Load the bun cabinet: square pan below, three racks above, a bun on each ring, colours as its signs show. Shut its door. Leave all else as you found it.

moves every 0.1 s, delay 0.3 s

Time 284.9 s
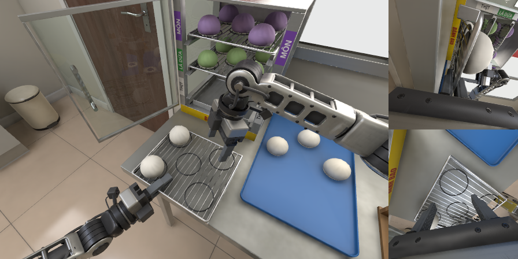C547 R518605323483598496525501403079e587563287 L483619309574498567499400498005e395590226 E503547

R553500501500500500500
R550500511
R546502523
R540504532
R532506537
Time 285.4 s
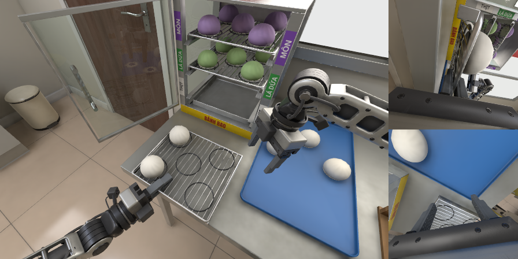C547 R547605316483598496525501403079e609560271 L483619309574498567499400498005e395590226 E503547

R524509537
R516509530
R509507520
R503504510
hold
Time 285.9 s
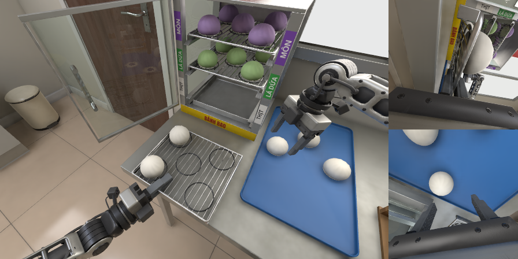C547 R567608333482598496525500403079e610558271 L483619309574498567499400498005e395590226 E503547

hold
hold
hold
R500506500
R500513500
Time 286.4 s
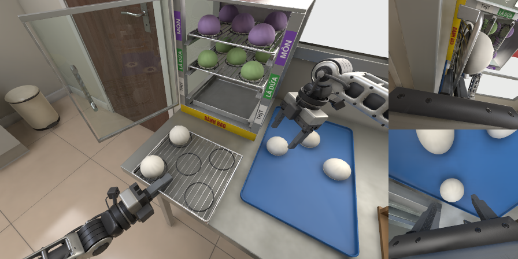C547 R569609338483598496525500403079e607558274 L483619309574498567499400498005e395590226 E503547

R500522501
R500527501500500499500
R500524501
R501516500
R500507500
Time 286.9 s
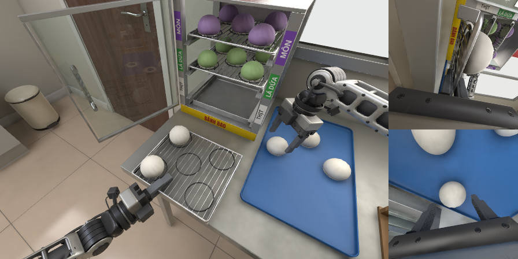C547 R569617339483598496525500403079e606560274 L483619309574498567499400498005e395590226 E503547

hold
R500500500
R500500500500500500490
hold
hold
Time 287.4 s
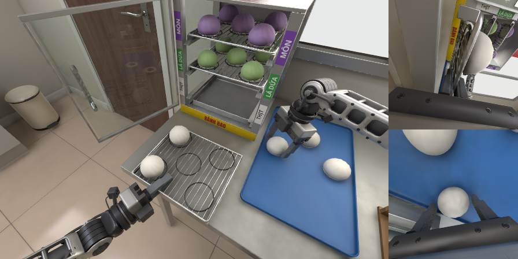C547 R569623339484599496525500403079e605563274 L483619309574498567499400498005e395590226 E503547

hold
R500500500
R500502500
R500504500
hold
R500501500
R500500500500500500497
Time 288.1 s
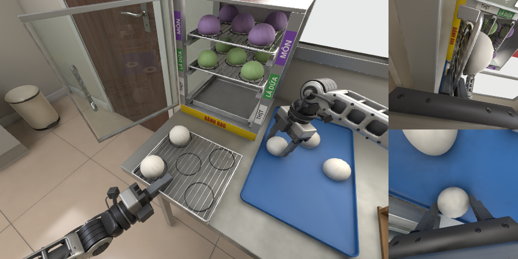C547 R569623339484599496525500403069e605563274 L483619309574498567499400498005e395590226 E503547

hold
R500500499500500500496
hold
hold
R500500500500500500495
